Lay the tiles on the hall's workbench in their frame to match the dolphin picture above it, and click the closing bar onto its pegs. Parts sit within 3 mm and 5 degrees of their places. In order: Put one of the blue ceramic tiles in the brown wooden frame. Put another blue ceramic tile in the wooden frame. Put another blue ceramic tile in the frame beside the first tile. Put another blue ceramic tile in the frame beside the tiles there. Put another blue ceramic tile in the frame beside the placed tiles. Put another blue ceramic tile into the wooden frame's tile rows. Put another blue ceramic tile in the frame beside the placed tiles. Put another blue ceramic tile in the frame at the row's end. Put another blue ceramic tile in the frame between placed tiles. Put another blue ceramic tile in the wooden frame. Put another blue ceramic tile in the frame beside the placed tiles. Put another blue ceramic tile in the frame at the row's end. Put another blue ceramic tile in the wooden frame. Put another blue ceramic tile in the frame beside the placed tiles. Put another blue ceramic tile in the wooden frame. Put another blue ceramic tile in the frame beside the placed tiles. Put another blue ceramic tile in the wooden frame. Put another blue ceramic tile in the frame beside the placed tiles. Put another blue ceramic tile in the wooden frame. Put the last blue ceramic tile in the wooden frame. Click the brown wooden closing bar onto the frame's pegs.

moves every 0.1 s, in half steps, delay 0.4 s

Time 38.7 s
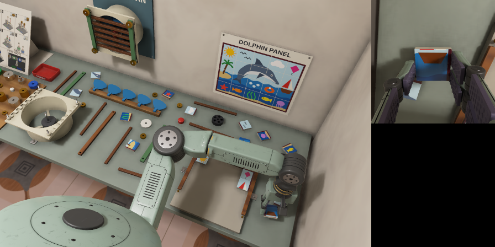C549 R578742368501600500401501510044e491689392

R467500519499400503500e465502505
R467500519501400502500e465500505
R466500522500398500500e463494501
R466500522500398500500e462502504
R466500522500398500500e464504503
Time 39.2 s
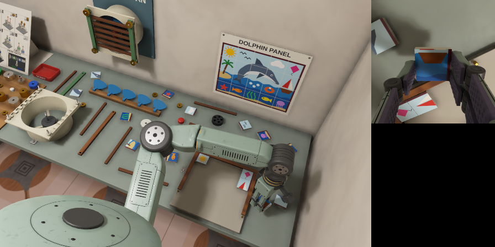C549 R569740373500600500427500432044e481685393

R468500521500398500500e466504502
R467500519500398500500e466504502
R465500520500400500500e463494497
R468500521501402502500e466496498
R471504518501410502500e470510502
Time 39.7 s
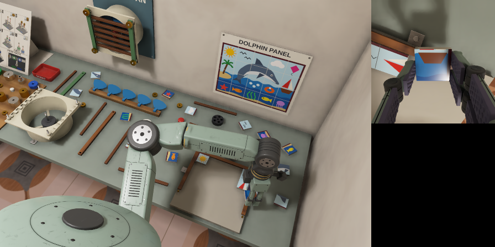C549 R561740379500600500508500400044e472686394

R476510515500428500500
R484522509500454500500
R493528503500478500500
R500522500
hold
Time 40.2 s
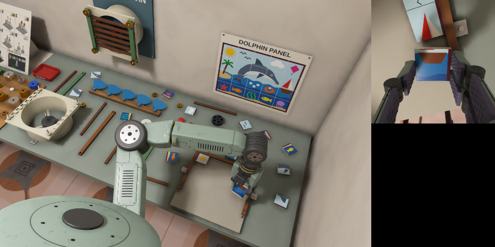C549 R552740383500600500582500442044e463686394

R500500500
hold
R500502500
R500512500
R500522500
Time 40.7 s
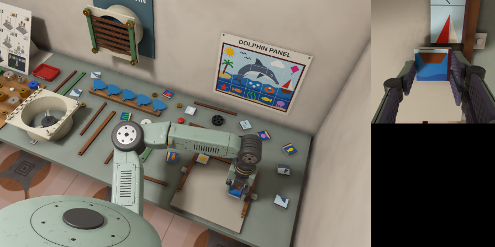C549 R550745385500600500592500461044e461688394

R499522503
R499514503
R502508504
R502504504
R502502504
hold
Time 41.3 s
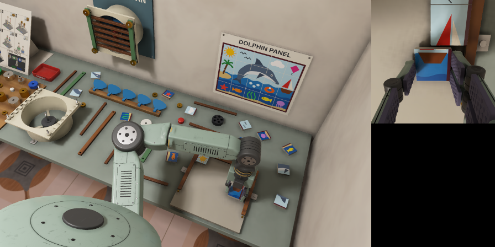C549 R550748385500600500592500461044e460689394

hold
R501500502500500500510
hold
hold
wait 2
R500500500
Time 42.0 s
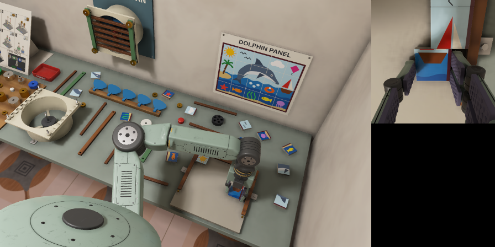C549 R550749386500600500592500461044e461690395

hold
hold
R498496501497500493500
R498492501490500478500
R502490499488500475500
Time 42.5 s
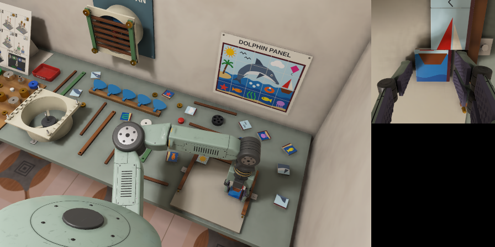C549 R551749386500600500592500461054e461690395

R512494497492500482500
R521498493496500491500
R525500491
R520500491
R515500493
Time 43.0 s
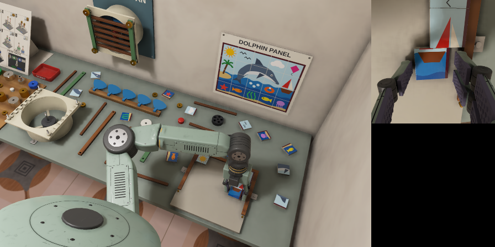C549 R551748386513599495591486462054e454693395

R507500497
hold
R502500499
hold
hold
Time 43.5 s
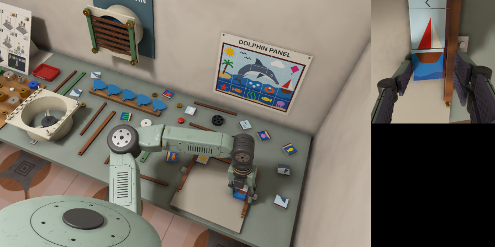C549 R555748384515599493591484462054e456694396

R496480502
R486462498499502498500
R461458472499510498500
R438470445500516500500
R441486443500516500500e454502490
R456498456500512500500e466508493
R477504478
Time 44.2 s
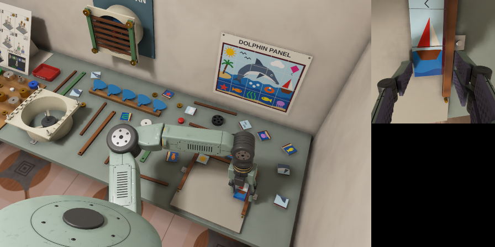C549 R555744384515599493591483461054e455693395

R491502491499504503500
hold
hold
hold
B502503502
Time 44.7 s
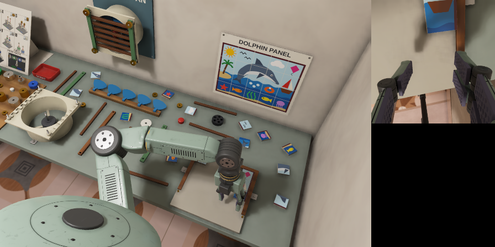C549 R543740373516598492586483452054e445693393

B505507505
B510513509
B514518512
B518523515
B520527519
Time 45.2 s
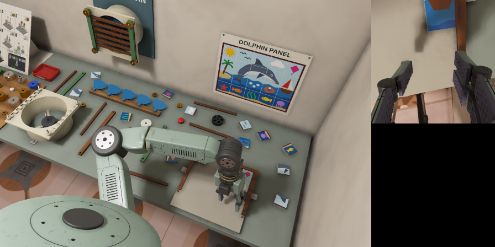C549 R542740373514599492586484451054e445692393

B523531522
B526536524
B529539526
B531542529
B532544530
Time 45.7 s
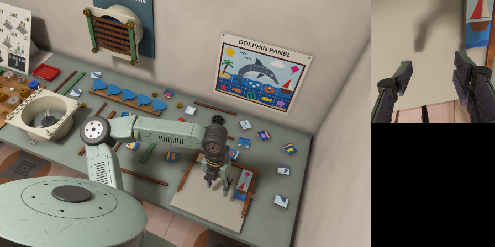C549 R531740388515599492588484455054e433692404

B533545530
R500500500 B534546531
B534547532
B533546531
B533545531
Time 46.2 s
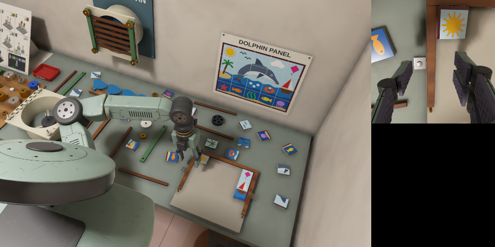C549 R506740417515599494592483464054e407692423

B532542529
B530540528
B528538526
B525535524
B523531521
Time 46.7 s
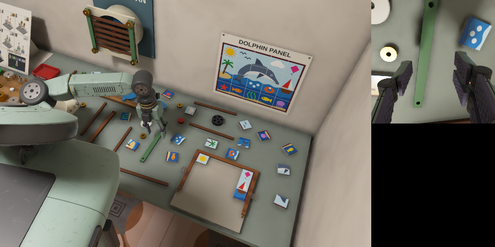C549 R472740449516599495595483474054e373693444

B520526518
B517522515
B512516511
B509512508
B505506504
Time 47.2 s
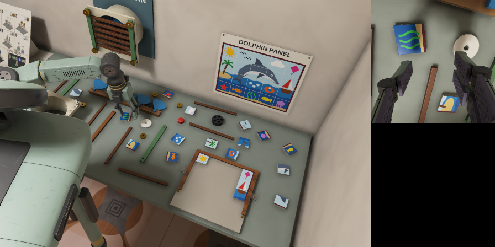C549 R445740469517599497597483482054e345693457

hold
hold
hold
hold
hold
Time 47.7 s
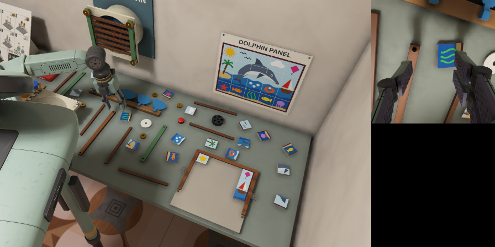C549 R430740480517599497598483487054e333693462

R514498502502516499500
R530496504506536499500
R552498507511560500500
R563500509514576502500
R577500509513590505500
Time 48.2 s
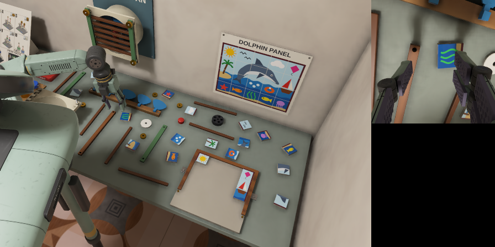C549 R430740479516599498598483487054e333692462

R585500512514598507500
R589500512514606507500
R589500512514608507500
R588500510512606508500
R589500512510606507500
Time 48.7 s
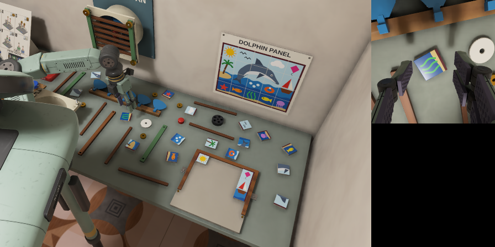C549 R444740481514599498576488437054e347695471

R586500511508604507500
R586500511506604508500e605494503
R588500510504606505500e599484495
R589500512503608503500
R585500512502606499500
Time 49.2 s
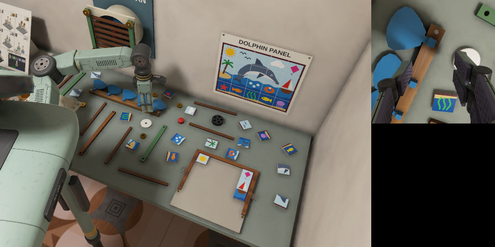C549 R467740484505600499493499400054e375697480

R589500512501608497500
R589500512501606497500
R589502512502604499500
R577512511502592499500
R561524509502574499500
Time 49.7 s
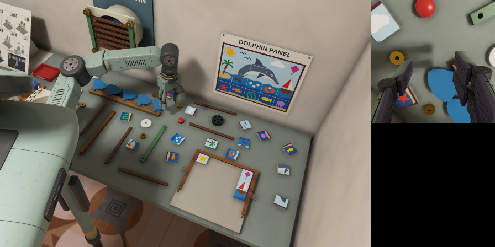C549 R489740487499600500415499447054e401696479

R534534507501544497500
R512536503501516497500
R499524503
hold
hold
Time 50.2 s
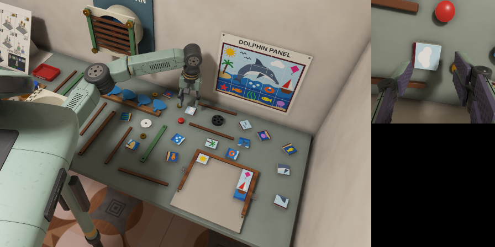C549 R510742490499600500404499528054e423699473

hold
R500514500
R501528497
R501530497
R500520500
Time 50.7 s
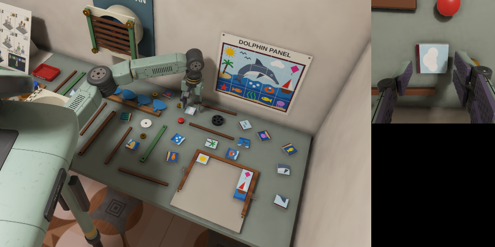C549 R511747490500600500406500535054e424702473

hold
hold
R500500500
hold
R500500500500500500485
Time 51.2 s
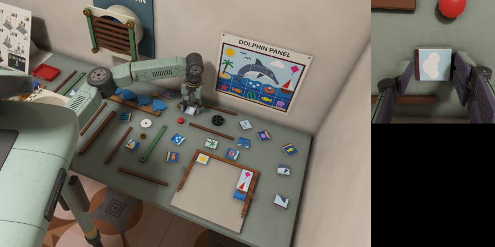C549 R511752490500600500406500535054e423704474

hold
hold
hold
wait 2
R500496500500500500493
R500480500500500500504
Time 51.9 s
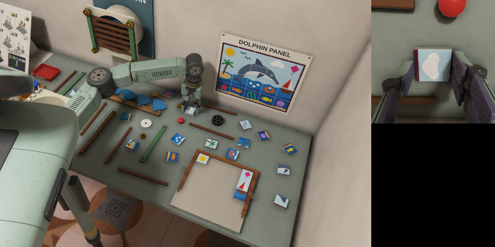C549 R511752490500600500406500535045e423704474

R503458497500498500500
R510440478500490500500
R521438453500476500500
R537458422500460500500
R547484400501448502500
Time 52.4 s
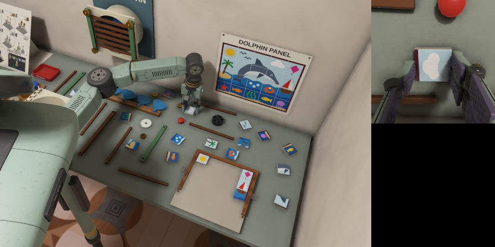C549 R511751490500600500406500535044e423704474

R551498389500444500500
R552500386500442500500
R552500386499440498500
R552500386498440501500
R552500386497440499500
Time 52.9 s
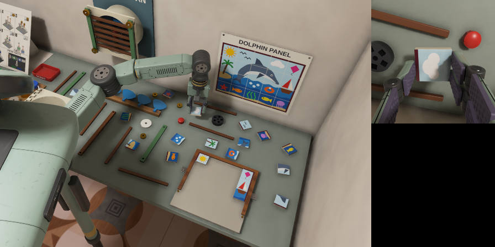C549 R518740476500600500400500509044e430697469

R554500386500440500500
R554500386502440499500
R553498388500440500500
R551500389499440498500
R551502389499442498500
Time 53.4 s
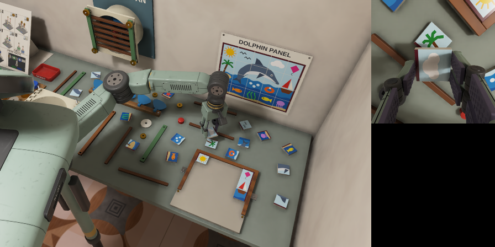C549 R531740446499600500409500458044e444695458

R544504403501450497500
R536510420499458498500
R522522453499474498500
R509530481500488500500
R501522497
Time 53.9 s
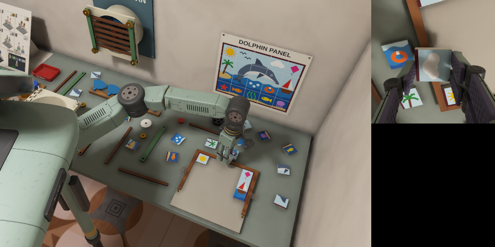C549 R545740417499600500443500418044e459694440

hold
hold
hold
R501512502
R500522500
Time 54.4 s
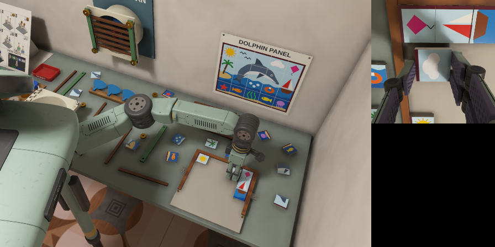C549 R550745406500600500462500408044e465697431

R502524499
R502514499
R504508498
R505504498
hold
